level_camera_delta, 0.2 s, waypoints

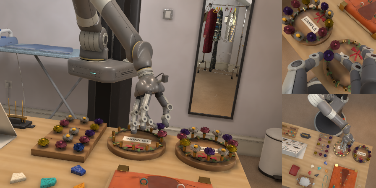R 97 374 949, 33 83 -45, -80 -2 -61, 29, tips 0 -28 176, 30 98 175, 0 24 178, -30 95 176. Camera 453, 2 28 96, 100 -8 0

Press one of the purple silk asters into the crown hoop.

R500506500500500500485t500511497i500500500m500485495r500501499
